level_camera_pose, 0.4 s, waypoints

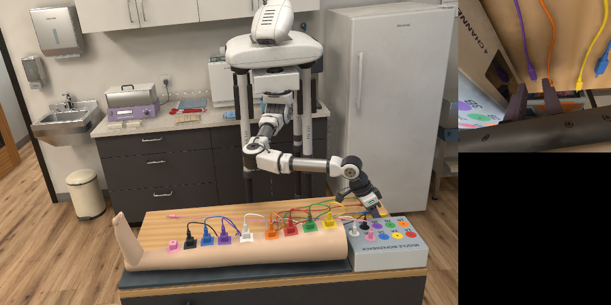R 449 809 1093, 41 90 -13, -1 15 99, 25. Base. Camera 1712, -4 42 91, 100 9 0
R612702523541590487499515599025 B500500500

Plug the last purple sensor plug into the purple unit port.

R612708522541590487499515599024
